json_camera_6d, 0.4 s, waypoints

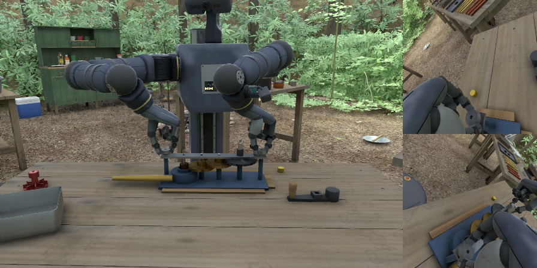R -98 41 826, 1 96 28, 91 -13 40, 9, tips 16 30 124, 15 63 125, 7 45 63, -10 42 56, -22 41 51. L 162 43 816, 1 96 28, -82 17 -54, 10, tips 15 -29 124, 15 -64 125, 7 -45 63, -10 -43 56, -22 -41 51. Base. Camera 360, -1 -96 -27
{"right": {"position": [-0.098, 0.041, 0.826], "rotation": [-0.422, -0.246, 0.873, 0.907, -0.130, 0.402], "gripper": 0.009, "thumb": [0.016, 0.030, 0.124], "index": [0.015, 0.063, 0.125], "middle": [0.007, 0.045, 0.063], "ring": [-0.010, 0.042, 0.056], "little": [-0.022, 0.041, 0.051]}, "left": {"position": [0.162, 0.043, 0.816], "rotation": [0.565, 0.224, -0.794, -0.825, 0.170, -0.540], "gripper": 0.010, "thumb": [0.015, -0.029, 0.124], "index": [0.015, -0.064, 0.125], "middle": [0.007, -0.045, 0.063], "ring": [-0.010, -0.043, 0.056], "little": [-0.022, -0.041, 0.051]}, "base": [0.000, 0.000, 0.000]}

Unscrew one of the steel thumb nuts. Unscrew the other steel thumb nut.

{"right": {"position": [-0.098, 0.041, 0.826], "rotation": [-0.242, -0.266, 0.933, 0.970, -0.070, 0.232], "gripper": 0.011, "thumb": [0.015, 0.028, 0.124], "index": [0.015, 0.065, 0.125], "middle": [0.007, 0.045, 0.063], "ring": [-0.009, 0.042, 0.056], "little": [-0.021, 0.041, 0.051]}, "left": {"position": [0.162, 0.042, 0.816], "rotation": [0.386, 0.256, -0.886, -0.922, 0.118, -0.368], "gripper": 0.012, "thumb": [0.015, -0.027, 0.124], "index": [0.015, -0.065, 0.125], "middle": [0.007, -0.045, 0.063], "ring": [-0.010, -0.043, 0.056], "little": [-0.021, -0.041, 0.051]}, "base": [0.000, 0.000, 0.000]}
